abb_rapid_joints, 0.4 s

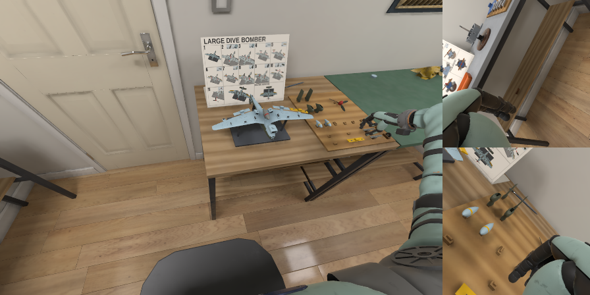R joints 20 61 31 60 92 -85 -13, 462 -676 898, 9 0 -100, 100 0 9, 12, tips 13 22 104, 13 57 106, 5 37 62. L joints -67 67 50 138 80 -109 129, 146 555 904, -21 -1 -98, -15 -99 4, 81, tips 13 10 103, 18 -89 104, 3 -90 105. Torso joints 223. Base. Camera 147 -16 1338, 59 -13 -80, -18 -98 3
T_ROB_R: MoveAbsJ [19.6,60.6,31.2,60.1,92.0,-85.3,-12.7], vmax, fine, tool0;
T_ROB_R: g_MoveTo 11.9;
T_ROB_R: Set_thumb [12.7,22.2,104.3];
T_ROB_R: Set_index [12.9,56.8,105.6];
T_ROB_R: Set_middle [5.4,36.6,62.3];
T_ROB_L: MoveAbsJ [-66.7,66.9,50.3,138.1,80.5,-108.8,129.3], vmax, fine, tool0;
T_ROB_L: g_MoveTo 80.6;
T_ROB_L: Set_thumb [12.7,10.3,103.3];
T_ROB_L: Set_index [17.8,-89.1,104.3];
T_ROB_L: Set_middle [3.4,-89.5,105.2];
Set_torso [222.9];
Set_base [0.0,0.0,0.0];

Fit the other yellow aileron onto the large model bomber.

T_ROB_R: MoveAbsJ [19.8,59.1,31.2,57.1,90.6,-82.8,-17.3], vmax, fine, tool0;
T_ROB_R: g_MoveTo 11.7;
T_ROB_R: Set_thumb [12.7,22.0,104.3];
T_ROB_R: Set_index [12.8,56.9,105.6];
T_ROB_R: Set_middle [5.4,36.6,62.0];
Set_base [0.0,0.1,0.0];
